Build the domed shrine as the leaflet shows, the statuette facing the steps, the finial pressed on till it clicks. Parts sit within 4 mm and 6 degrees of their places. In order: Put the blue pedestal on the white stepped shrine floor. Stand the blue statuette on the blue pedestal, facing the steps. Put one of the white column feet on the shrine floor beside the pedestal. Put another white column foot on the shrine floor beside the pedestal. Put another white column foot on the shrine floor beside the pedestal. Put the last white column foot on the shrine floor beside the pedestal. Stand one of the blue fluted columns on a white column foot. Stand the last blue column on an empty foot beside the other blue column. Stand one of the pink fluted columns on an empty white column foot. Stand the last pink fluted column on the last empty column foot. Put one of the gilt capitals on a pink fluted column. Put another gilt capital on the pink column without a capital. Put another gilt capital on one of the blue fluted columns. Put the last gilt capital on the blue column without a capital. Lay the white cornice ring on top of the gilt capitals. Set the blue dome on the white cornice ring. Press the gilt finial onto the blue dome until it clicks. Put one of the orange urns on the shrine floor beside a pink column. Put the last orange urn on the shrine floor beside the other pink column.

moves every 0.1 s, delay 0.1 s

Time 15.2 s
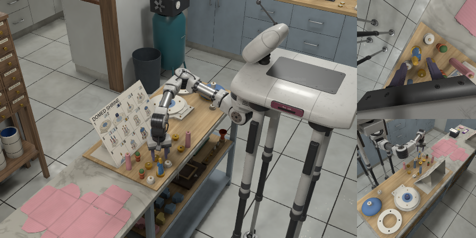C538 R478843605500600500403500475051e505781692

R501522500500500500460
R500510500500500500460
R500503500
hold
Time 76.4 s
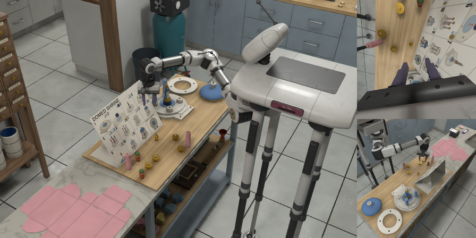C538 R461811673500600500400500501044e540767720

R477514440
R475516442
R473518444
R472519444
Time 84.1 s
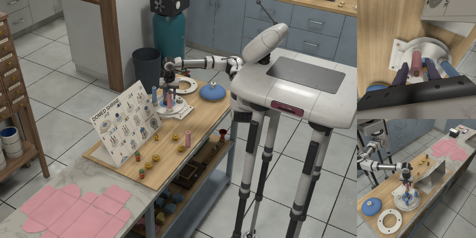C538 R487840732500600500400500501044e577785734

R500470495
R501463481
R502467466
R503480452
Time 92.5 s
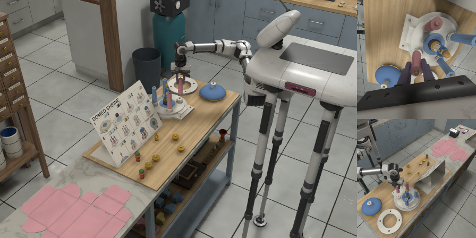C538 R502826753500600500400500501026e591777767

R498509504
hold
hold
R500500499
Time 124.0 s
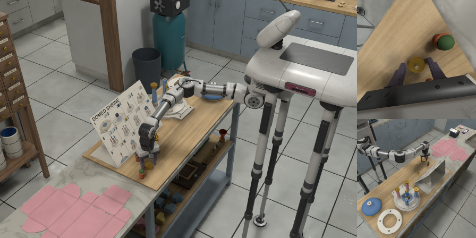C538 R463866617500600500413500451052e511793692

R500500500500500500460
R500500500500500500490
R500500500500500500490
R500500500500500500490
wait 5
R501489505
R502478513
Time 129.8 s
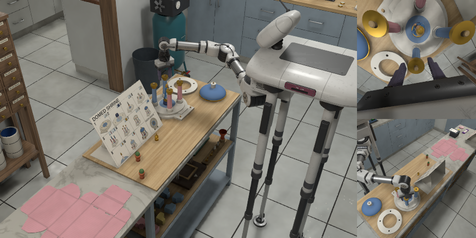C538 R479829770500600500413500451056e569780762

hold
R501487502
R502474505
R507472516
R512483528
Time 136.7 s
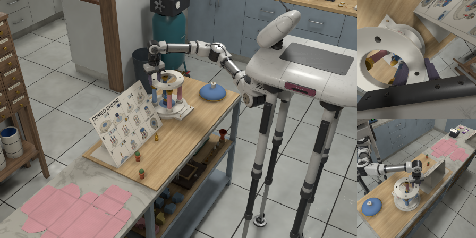C538 R465820742500600500410500456042e554774753

R501507500
R501505500
R500502500
R500500500
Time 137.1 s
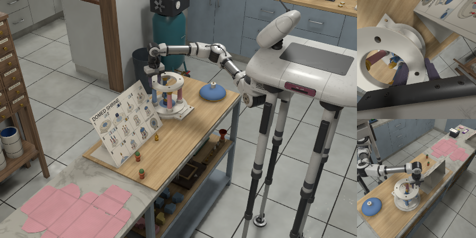C538 R465824742500600500410500455042e555776754

hold
hold
R501501500500500500517
hold
hold
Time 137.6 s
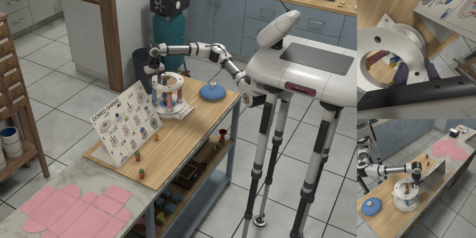C538 R465824742500600500410500455042e555776754

hold
hold
hold
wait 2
R502488501
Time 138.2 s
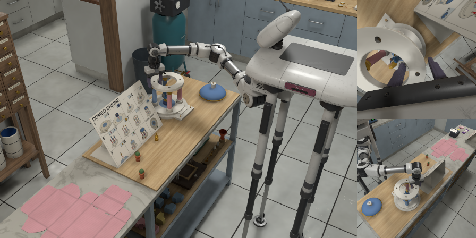C538 R465824742500600500410500456059e555776754

R508476504500500500493
R525473513
R543479521500499500500
R554486526
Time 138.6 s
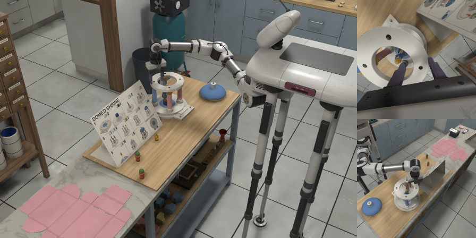C538 R470816744500600500410500455056e559772755

R557492527
R558497527500499499500
R558501527
R558505528
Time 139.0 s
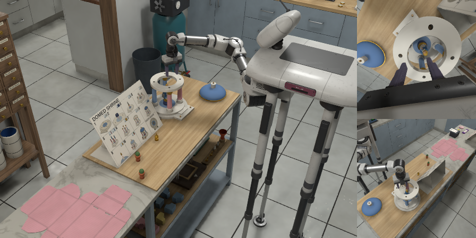C538 R493812755499600500411500454052e582770763

R558509528499499499500
R557513527
R556517527500499500500
R555520526500499500500
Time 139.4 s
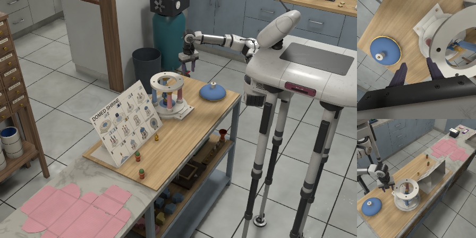C538 R517815767500600500412500453052e606774766

R554523526
R553525525500499499500
R551526524
R546526522
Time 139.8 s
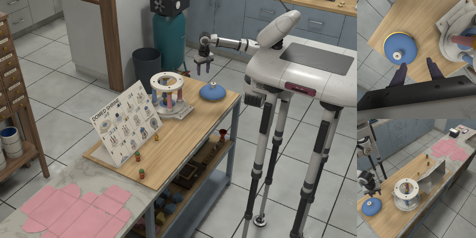C538 R540825778499600500412500452052e628782763

R538525519
R524523512500499500500
R512520506
R504512502
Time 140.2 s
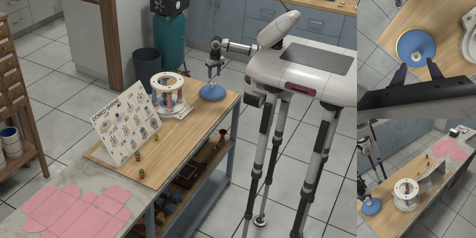C538 R556835786500600500413500451052e642789759

hold
hold
hold
hold
R498513500
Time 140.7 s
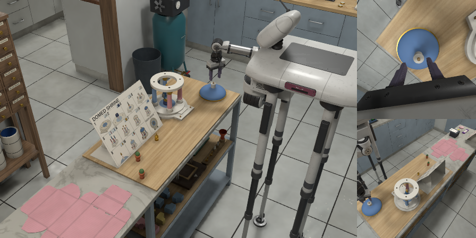C538 R557839787500600500413500451052e643790758

R496526501
R496532501
R497530500500500500460
R499521499500500500460
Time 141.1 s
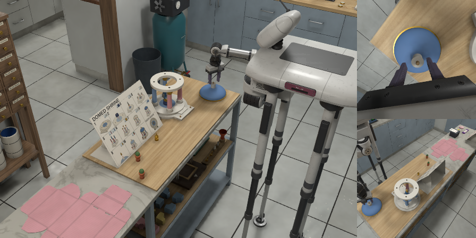C538 R556847787500600500413500451052e642794759

R500510500500500500460
hold
hold
R500500500500500500460
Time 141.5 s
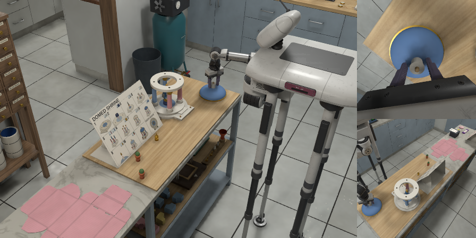C538 R556853787500600500413500451042e642797759

R500500500500500500490
R500500500500500500490
R500500500500500500490
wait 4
R500484500
R499466500
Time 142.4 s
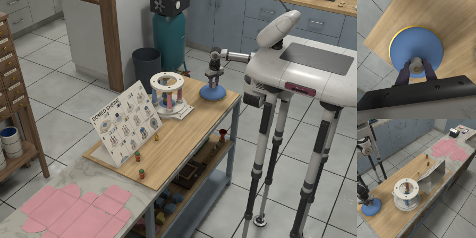C538 R556853787500600500413500451033e642797759

R495449498501498500500
R491440495501496500500
R482439491500495500500
R474443488500495500500e477455502
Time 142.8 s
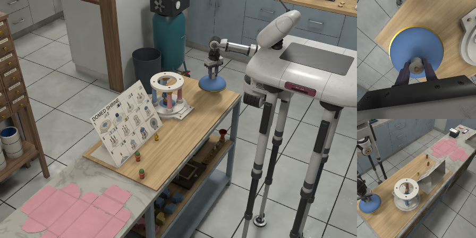C538 R553832786500600500415500448033e640788760

R466449484500495500500e470454502
R462452482501495500500e465464503
R458457480501494500500e460475505
R456460480501494500500e457478504
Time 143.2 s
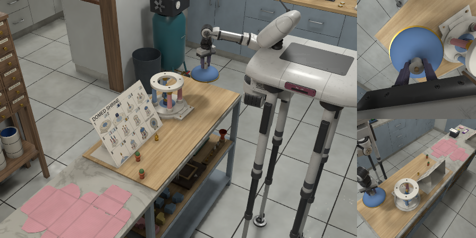C538 R538811779500600500419500442033e627771761

R453465478500495500500e455479502
R451470476500495501500e452481500
R448477475500495501500e449490500
R448484475500495500500e447496499
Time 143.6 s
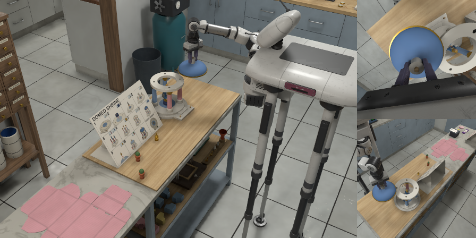C538 R518797769500600500424500435033e608762762

R452491477500495500500
R460497481501496500500
R475505488501498501500
R490510495500499501500
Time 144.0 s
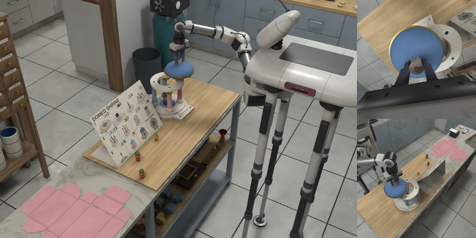C538 R499795760501600500428501431033e588761761

R499508500
hold
hold
hold
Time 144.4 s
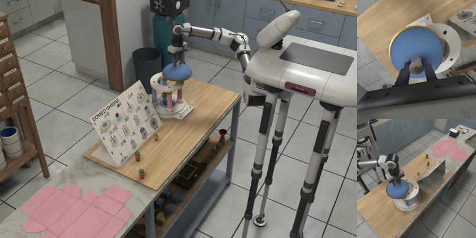C538 R498798759500600500428500430033e586763761

hold
R484499491
R469500482
R465501480
R473502485
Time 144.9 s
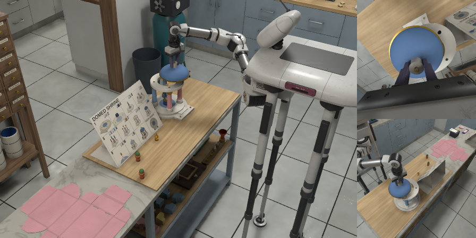C538 R492799756500600500428500430033e579763760

R483502490
R491503494
R496505497
R499507499
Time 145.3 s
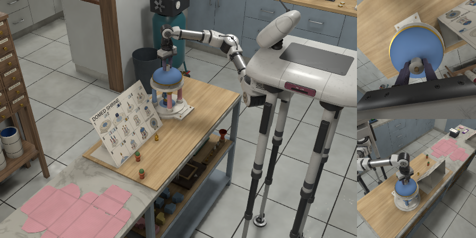C538 R483801751500600500428500430033e571764758

R500507500
R500507500
R500505499
R501504500
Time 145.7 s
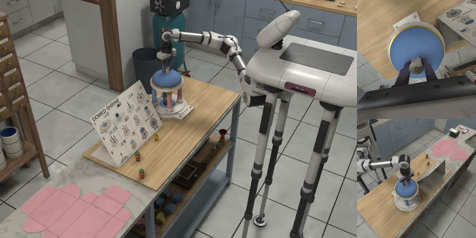C538 R483805751500600500428500430033e571765758

R501501500
hold
hold
R500503500500500500518
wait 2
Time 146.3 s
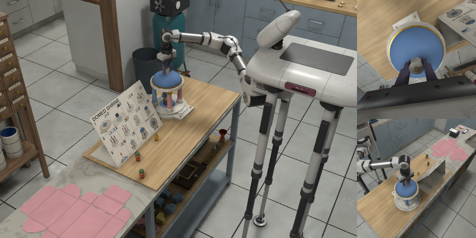C538 R483806751500600500428500430033e571766759

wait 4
R500500500
hold
hold
R500485499500499500500
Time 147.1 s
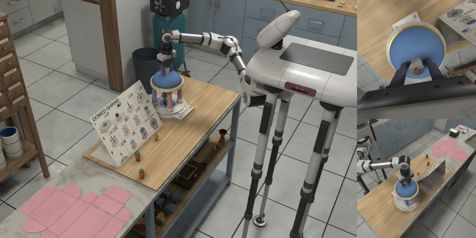C538 R483806751500600500428500430051e571766759

R499471495500498500487
R497468482501498500500
R495476469500497500500
R493494456500496499500
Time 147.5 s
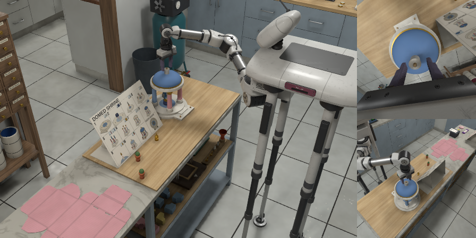C538 R482797747500600500430500429047e570762756

R491510446500496499500
R490523443500496500500
R491528445500496500500
R491533448500496500500e480507493
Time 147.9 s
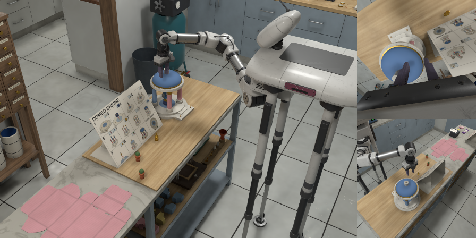C538 R479799726500600500434501425038e563761753

R491536450499495500500
R492539451499495500500
R493541453499496500500
R493543455500496501500
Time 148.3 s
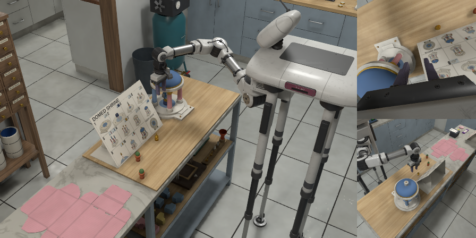C538 R475814705501600500439501421038e553766749

R493544457500495501500
R493545458500495500500
R493545460499496500500
R493543464499496500500
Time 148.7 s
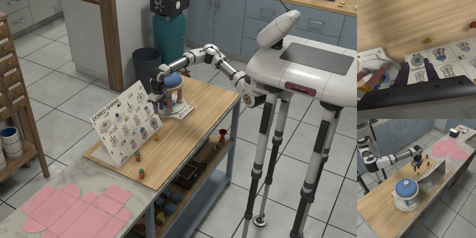C538 R472833686500600501444501417038e542773744

R495538470499496500500
R497531481
R499523491500499501500
R499512497
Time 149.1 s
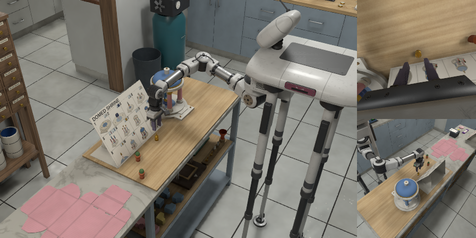C538 R470850673501600500449500414038e533781738

R500504499
hold
hold
hold
R500513500
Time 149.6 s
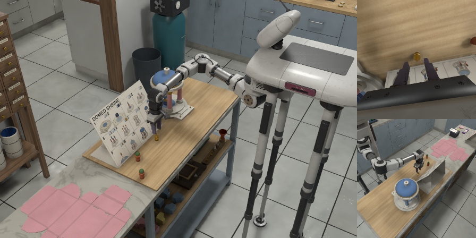C538 R470853673500600500449500414038e533783738

R500527500
R500534499
R500531500500500500462
R500520500
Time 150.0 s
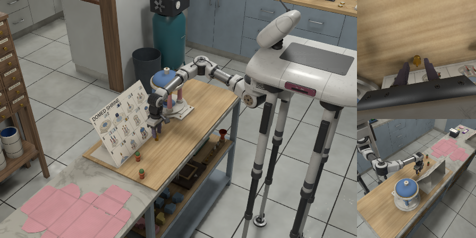C538 R470862673500600500449500414038e532788737

R500510500
hold
hold
hold
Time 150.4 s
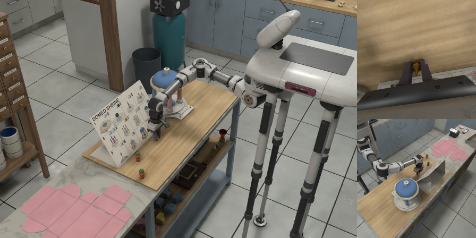C538 R470868673500600500449500414021e531790737

R501486504500501500500
R502470510
R503455522500503500500
R505449532500504500500
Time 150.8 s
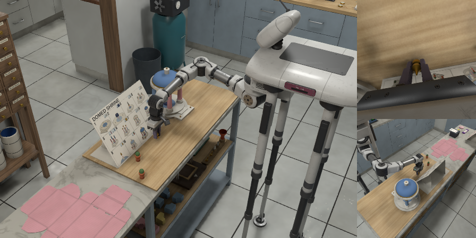C538 R470862674500600500448500414021e533787739

R507447538500504499500
R507448538500504499500
R507448539500504500500
R507449540500504500500
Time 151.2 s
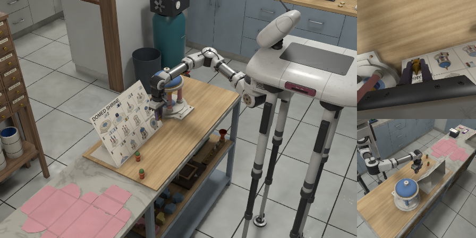C538 R473840689500600500443500418021e544776746

R507450541500505499500
R507451542501505499500
R507453544501504500500
R508455546500504500500
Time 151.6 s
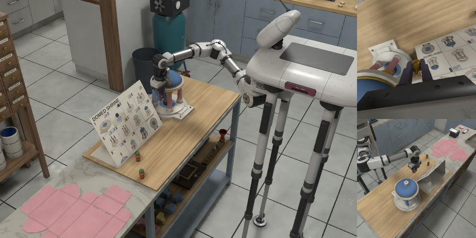C538 R476818707500600500438500422021e555767751

R508457548500504500500
R508459550500504500500
R508461552501505499500
R509464552501505499500
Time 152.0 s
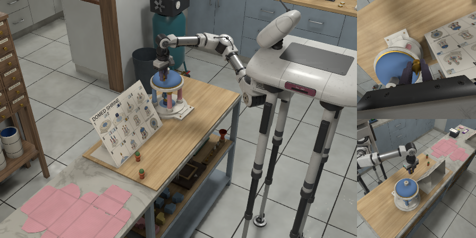C538 R479800727500600499434499425021e564761753

R508470548501504500500
R507478542500503500500
R504493528500502500500
R502506514
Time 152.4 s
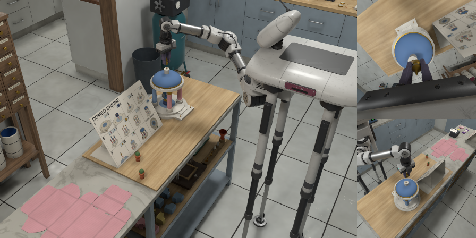C538 R483787747500600499429500430021e568757753

hold
R500503501
hold
hold
hold
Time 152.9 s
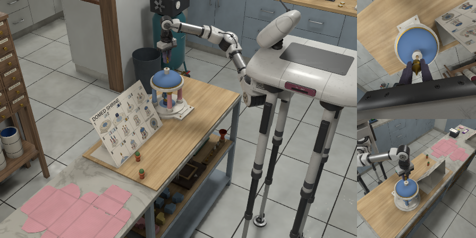C538 R483788751500600500428500430021e569758754

R500511499e503501501
R499520498
R500521499
R500517500
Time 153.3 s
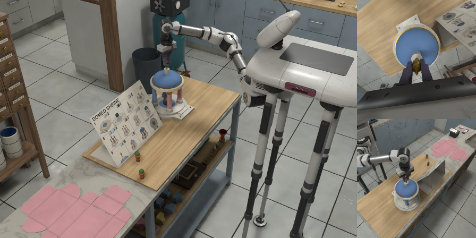C538 R483794750500600500429500430021e570759755

R500513500
R500510500
R500506500
hold
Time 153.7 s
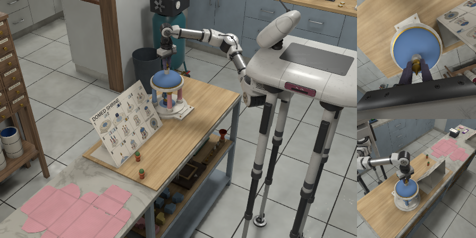C538 R483798750500600500429500430021e571762757

hold
R500504500
R500507500
R500509500
R500511500
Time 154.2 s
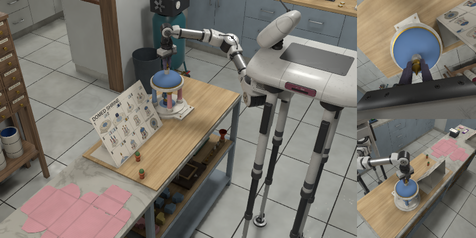C538 R483798750499600500428500430021e571762757

R500511500
hold
R500506500
R500503500
R500499500
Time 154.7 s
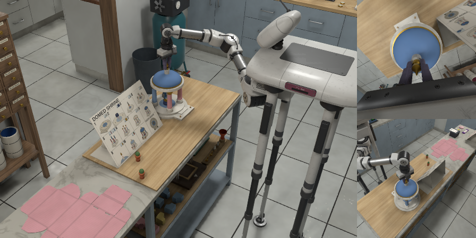C538 R483799750500600500428500430021e571762757

R500497500
R500496499
hold
hold
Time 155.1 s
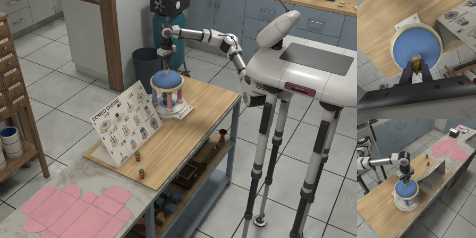C538 R483798750500600500429500430021e571762757

R501497500
hold
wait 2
R500500500
R500502500
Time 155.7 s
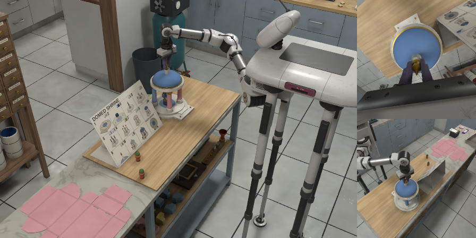C538 R483798750500600500429500430021e571762757

hold
hold
R500501500500500500517
hold
hold
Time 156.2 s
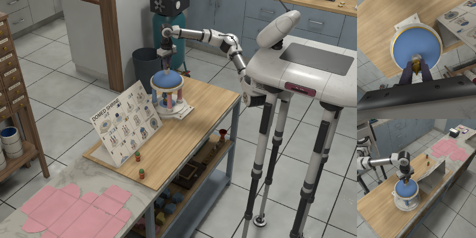C538 R483799750500600500429500430021e571762757

hold
hold
hold
R500484499
R499467496501500500508
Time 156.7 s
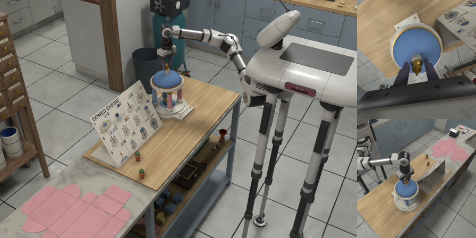C538 R483799750500600500429500430038e571762757

R495459485502500501500
R492463473502500502500
R487480459502500502500
R484500449502500502500
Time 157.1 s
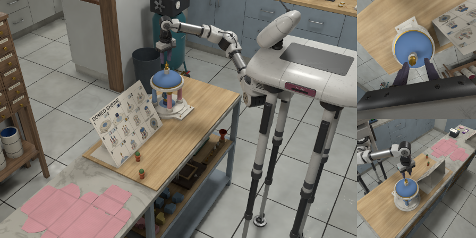C538 R481784744498600502428500430046e568755752

R482517444502500502500
R482526445502500502500e478508493
R483531446502500502500e474515494
R484532447502500503500e473515492
